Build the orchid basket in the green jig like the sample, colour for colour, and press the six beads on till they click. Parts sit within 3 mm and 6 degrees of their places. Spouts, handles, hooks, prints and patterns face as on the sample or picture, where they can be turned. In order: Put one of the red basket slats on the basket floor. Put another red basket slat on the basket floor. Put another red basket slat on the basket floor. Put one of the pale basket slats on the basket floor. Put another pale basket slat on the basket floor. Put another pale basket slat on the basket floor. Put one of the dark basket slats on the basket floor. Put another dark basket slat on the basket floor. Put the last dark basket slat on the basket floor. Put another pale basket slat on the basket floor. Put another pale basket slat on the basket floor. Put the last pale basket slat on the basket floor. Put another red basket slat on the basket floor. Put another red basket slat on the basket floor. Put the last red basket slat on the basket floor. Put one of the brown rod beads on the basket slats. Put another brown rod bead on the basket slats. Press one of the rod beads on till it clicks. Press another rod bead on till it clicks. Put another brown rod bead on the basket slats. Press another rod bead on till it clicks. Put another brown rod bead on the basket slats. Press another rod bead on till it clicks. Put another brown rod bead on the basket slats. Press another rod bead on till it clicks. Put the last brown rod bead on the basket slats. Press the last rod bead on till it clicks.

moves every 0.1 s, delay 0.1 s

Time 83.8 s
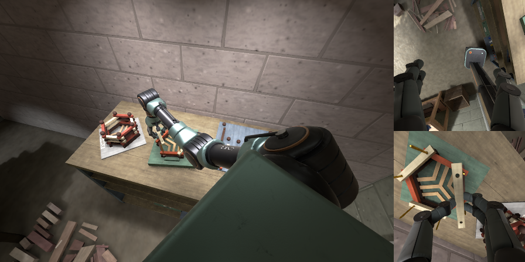C550 R451659379500600500410500457009t500487645i512513647m488513646e505610321 L381560227500600500571500570126t500575645i512426647m488426647e424485162 E455550

Rt500523488i500478489m500479490
hold
hold
R500499498
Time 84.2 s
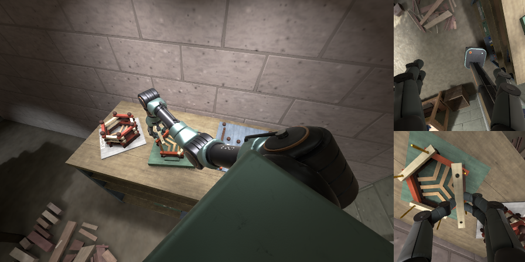C550 R451659379500600500410500457009t500487645i512513647m488513646e505610321 L381560227500600500571500570126t500575645i512426647m488426647e423485161 E455550

R497499497
R495500496
R494501496
R496501496
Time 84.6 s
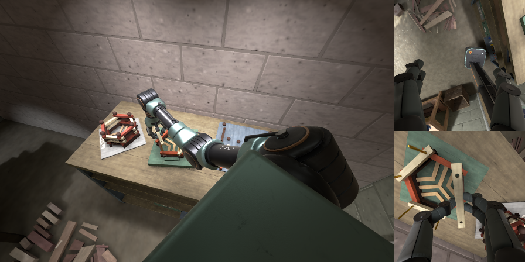C550 R450660378500600500410500457009t500487645i512513647m488513646e504609320 L381560227500600500571500570126t500575645i512426647m488426647e423485161 E455550

R498502497
R500503499
R501503500
R502503500
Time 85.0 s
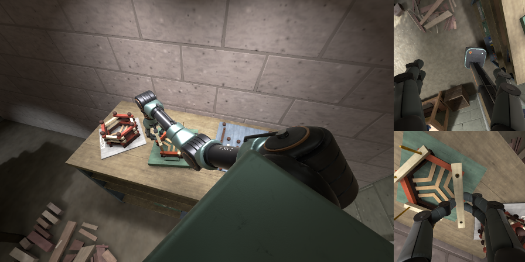C550 R448661377500600500410500457009t500487645i512513647m488513646e503609319 L381560227500600500571500570126t500575645i512426647m488426647e424485162 E455550

R502504499
hold
hold
R501500499
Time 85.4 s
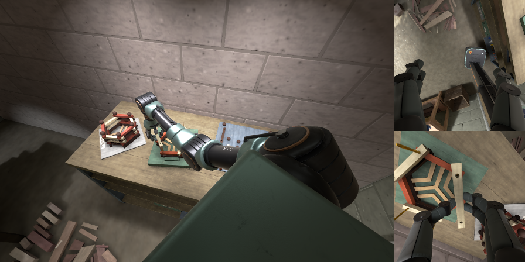C550 R448663377500600500410500457009t500487645i512513647m488513646e503609319 L381560227500600500571500570126t500575645i512426647m488426647e424485161 E455550

R501503499
R501507500
R502514500
R502520500
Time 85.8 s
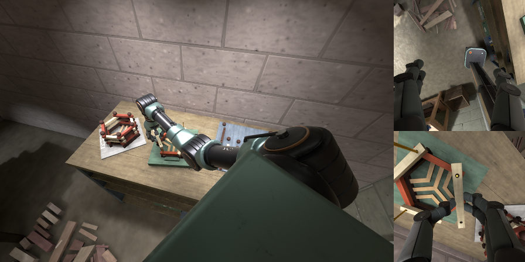C550 R448665377500600500410500457009t500487645i512513647m488513646e503609319 L381560227500600500571500570126t500575645i512426647m488426647e424485161 E455550

R501524499
R501523499
R501519499
R501514499t500518492i500483493m500483493
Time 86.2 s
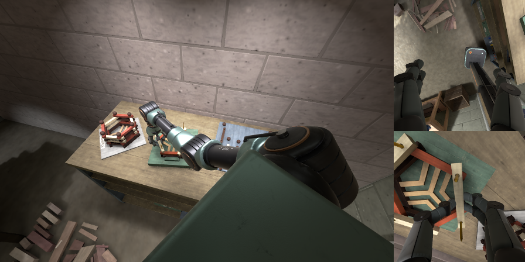C550 R448676377500600500410500457009t500487645i512513647m488513646e503609319 L381560227500600500571500570126t500575645i512426647m488426647e424485161 E455550

R501508499t500506498i500494498m500494498
R501504500t500499500i500501500m500501500
Rt500498500i500502500m500502500
Rt500498499i500503500m500503500
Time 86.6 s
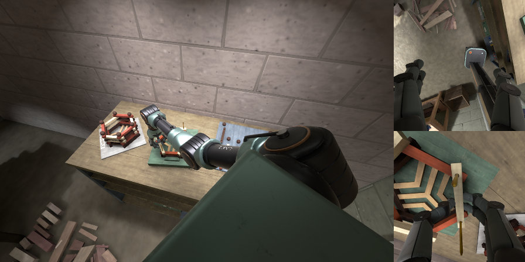C550 R448680377500600500410500457013t500484646i512515647m488515647e502608320 L381560227500600500571500570126t500575645i512426647m488426647e424485161 E455550

Rt500498500i500503500m500503500
R502499499t500498500
Ri500503500
R502497499t500498500
R501492499m500501500
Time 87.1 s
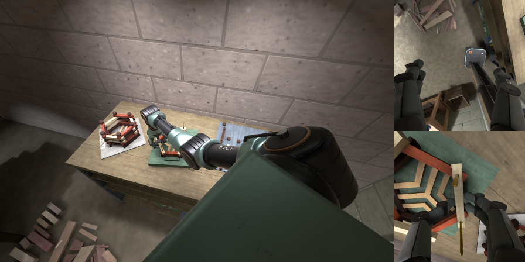C550 R448680377500600500410500457019t500482645i512518647m488518647e502609319 L381560227500600500571500570126t500575645i512426647m488426647e424485161 E455550

R501485500
R501475499
R502467499
R502465499
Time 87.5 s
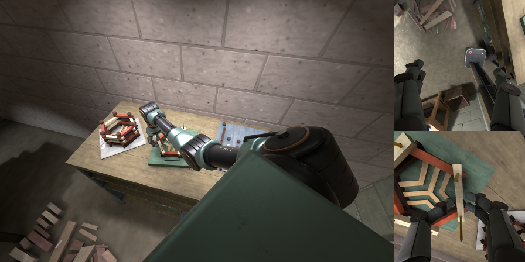C550 R448671377500600500410500457021t500481645i512519647m488518647e503610319 L381560227500600500571500570126t500575645i512426647m488426647e424485161 E455550

R505469500
R509474501500501500500
R517482502499502500500
R529487503499503500500
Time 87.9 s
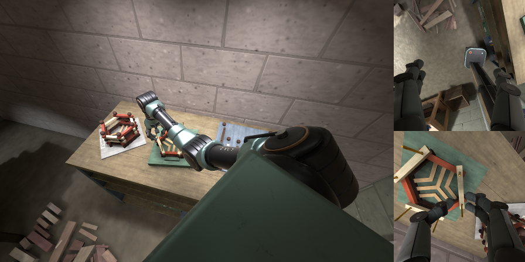C550 R450660377500600500409500458021t500481645i512519647m488518647e505610319 L381560227500600500571500570126t500575645i512426647m488426647e424485162 E455550

R541490505499504500500
R553494506498505500500
R561497507498506500500
R564499508498507500500
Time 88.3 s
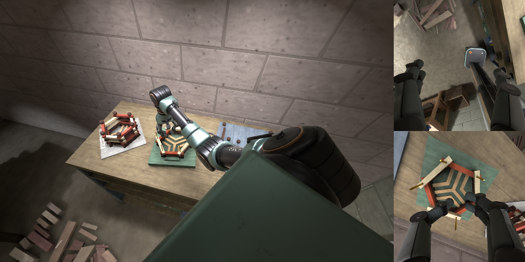C550 R470656380500600498407499464021t500481645i512519647m488519647e525616323 L381560227500600500571500570126t500575645i512426647m488426647e424485161 E455550

R565500509498507500500
R564502509498507500500
R565505508498507500500
R564508508497507499500
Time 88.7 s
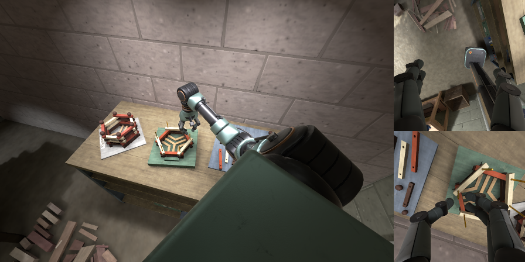C550 R498657384499600496403498475021t500481645i512519647m488519647e553613327 L381560227500600500571500571126t500575645i512426647m488426647e423485162 E455550

R563511507497507499500
R563514507498507499500
R562516506499507499500
R561518504499507500500
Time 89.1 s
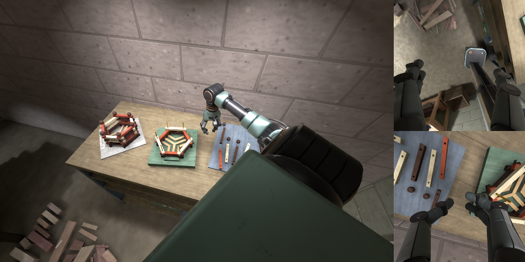C550 R522661387500600492401499484021t500481645i512519647m488519647e572604329 L380560227500600500571500570126t500575645i512426647m488426647e423485162 E455550

R561518503500506500500
R560518502500506499500
R560518500500507499500
R560518498501507499500
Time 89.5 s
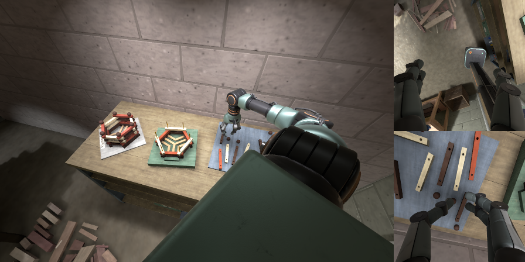C550 R553671389500600491400500495021t500481645i512519647m488519647e591586328 L380560227500600500571500571126t500575645i512426647m488426647e423485162 E455550

R562518497502506499500
R562519496502506499500
R559520494503506500500
R552520491503505500500
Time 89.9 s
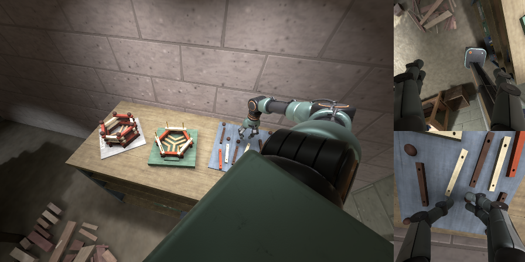C550 R576679388500600493400501504021t500481645i512519647m488519647e596579327 L380560227500600500571500571126t500575645i512426647m488426647e423485162 E455550

R545518490503503499500
R534515491503502500500
R525512492503502500500
R515507494
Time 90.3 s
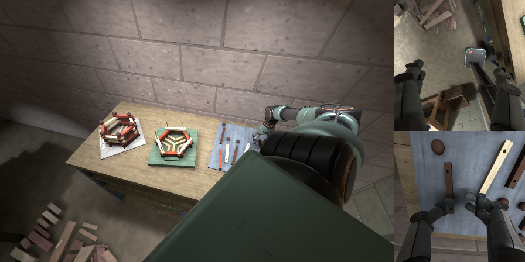C550 R597688385499600498401500510021t500481645i512519647m488519647e598581323 L380560227500600500571500571126t500575645i512426647m488426647e422485162 E455550

R507503496
R502500498501500500500
hold
hold
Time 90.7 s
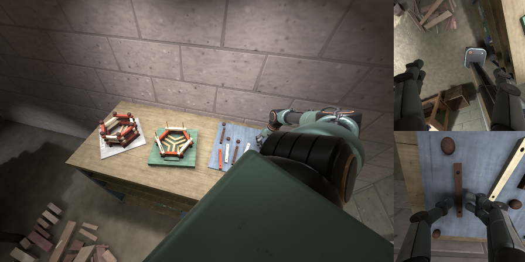C550 R600690384500600500401500511021t500481645i512519647m488519647e599581322 L380560227500600500571500571126t500575645i512426647m488426647e423485162 E455550

hold
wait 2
R499499498
hold
R499498498
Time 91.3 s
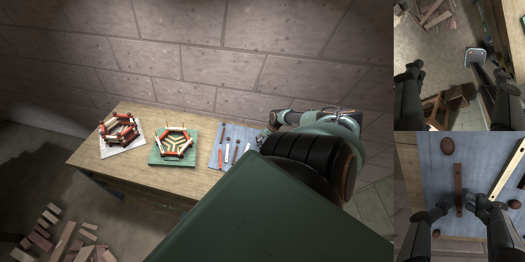C550 R600690384500600500401500511021t500481645i512519647m488519647e599581322 L380560227500600500571500570126t500575645i512426647m488426647e423485162 E455550

hold
hold
R501503498500501500500
R502507498
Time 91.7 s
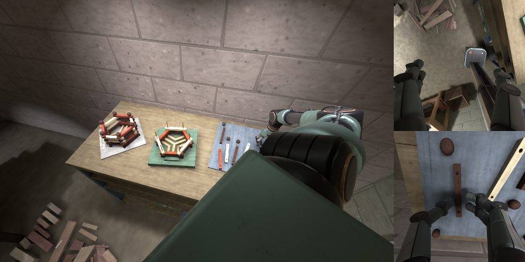C550 R600689384500600500401500511021t500481645i512519647m488519647e599580322 L380560227500600500571500570126t500575645i512426647m488426647e423485162 E455550

R501510498500502500500
R501512498
R501512498
R500510499t500504500i500495500m500495500
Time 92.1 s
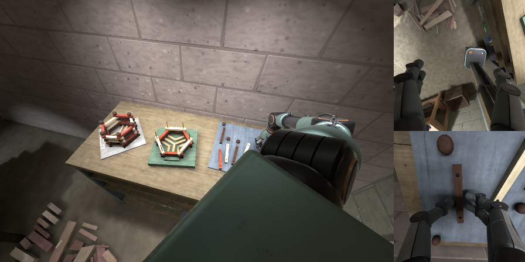C550 R600695383500600500401500513021t500481645i512519647m488519647e597587320 L380560227500600500571500570126t500575645i512426647m488426647e422485162 E455550

R500507499t500505500i500494500
R500504498m500495500
Rt500505500i500494500m500494500
Rt500504498i500496498m500496498
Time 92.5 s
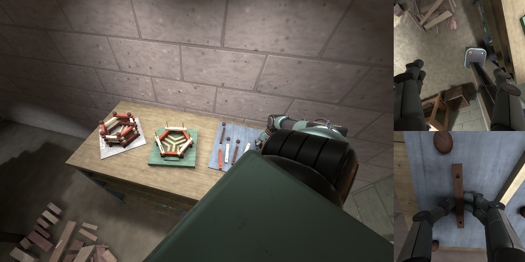C550 R600698383500600500401500513012t500485646i512514648m488514647e594592320 L380560227500600500571500570126t500575645i512426647m488426647e423485162 E455550

Rt500514494i500489495m500489495
Rt500523488i500482491m500483491
Rt500525486i500480491m500481491
R500494500
R500489500
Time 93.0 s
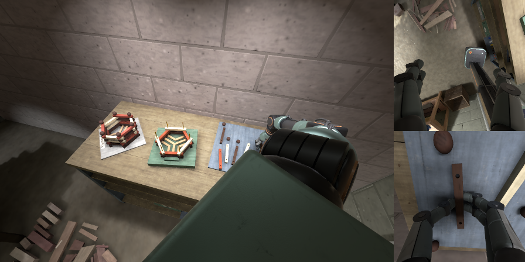C550 R600698383500600500401500513009t500486645i512513646m488513646e594592320 L380560227500600500571500570126t500575645i512426647m488426647e422485162 E455550

R499482499i500480491
R495478499t500524488
R486478502500498500500
R477480504499496500500
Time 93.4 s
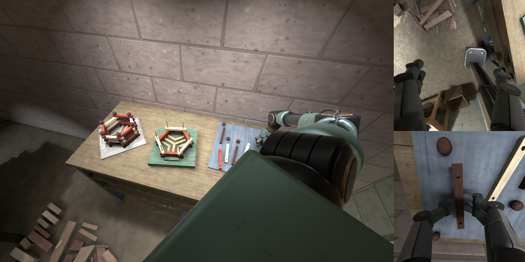C550 R597689384500600500401500512009t500487644i512513646m488513646e599580322 L380560227500600500571500570126t500575645i512426647m488426647e422485162 E455550

R465481508498494501500
R455482510498493501500
R447482511499492500500
R445481511499491500500
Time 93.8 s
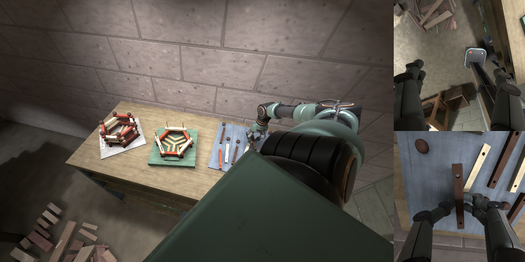C550 R579682388500600497400500502009t500486645i512513646m488513646e597579326 L380560227500600500571500570126t500575645i512426647m488426647e423485162 E455550

R442478510499491501500
R444477507499491501500
R445477506500491501500
R443476506501491501500
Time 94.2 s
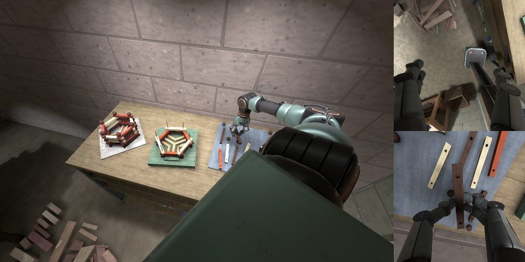C550 R557673392500600496401499489009t500486645i512513646m488513646e592586327 L380560227500600500571500570126t500575645i512426647m488426647e423485162 E455550

R443477505501491501500
R443478504500491501500
R442480504501491501500
R442483504501491500500
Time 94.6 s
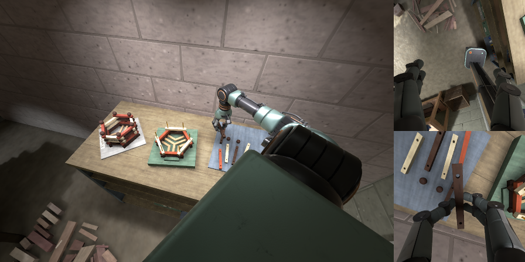C550 R531664395499600497403498475009t500486645i512513646m488513646e578598330 L380560227500600500571500570126t500575645i512426647m488426647e423485162 E455550

R441485503501491500500
R441488502501491500500
R446493501502492500500
R453497500502493500500
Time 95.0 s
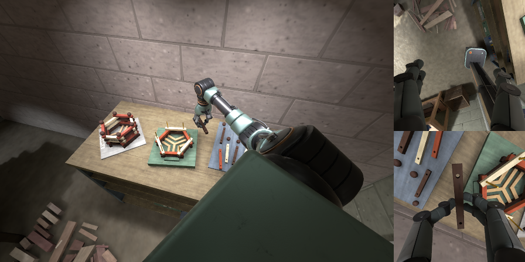C550 R505658397499600498407498462009t500486645i512513646m488513646e554608332 L380560227500600500571500570126t500575645i512426647m488426647e423485162 E455550

R463501499501495500500
R472503499501497500500
R484504499501498500500
R492502499501499500500
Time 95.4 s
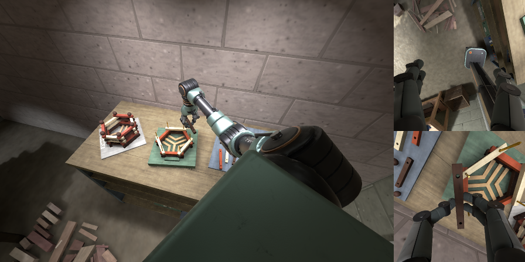C550 R490659397500600499410500456009t500486645i512513646m488513646e535610332 L381560227500600500571500570126t500575645i512426647m488426647e424485161 E455550

R497500499
hold
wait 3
R502500500
hold
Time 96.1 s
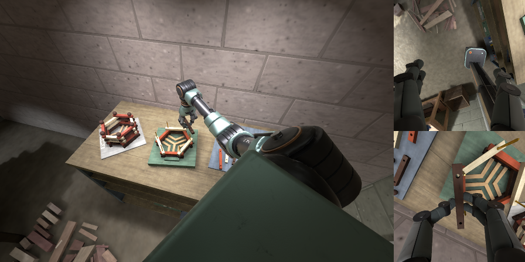C550 R489660397500600500410500456009t500486645i512513646m488513646e534610331 L381560227500600500571500570126t500575645i512426647m488426647e423485161 E455550

hold
hold
R498499498
R495499496499500499500
R494499496
